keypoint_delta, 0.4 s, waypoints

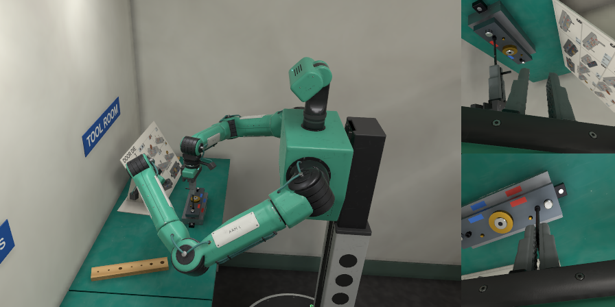R -133 921 1417, 0 100 0, -26 0 -97, 4. L -258 843 1330, 16 75 64, -82 -27 51, 22. Base. Camera 1071, 1 46 89, 100 -3 0

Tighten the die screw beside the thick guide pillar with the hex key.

R500501501506500491494499507 L500500500 B500500500
